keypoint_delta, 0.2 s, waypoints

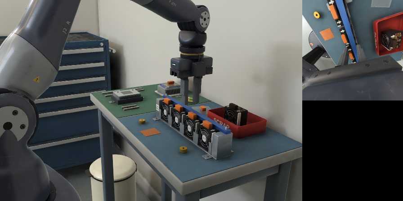R 112 277 822, 0 100 -1, 90 0 44, 27. Base. Camera 382, 0 32 95, 100 0 0

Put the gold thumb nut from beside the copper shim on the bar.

R463486517495500500504500505
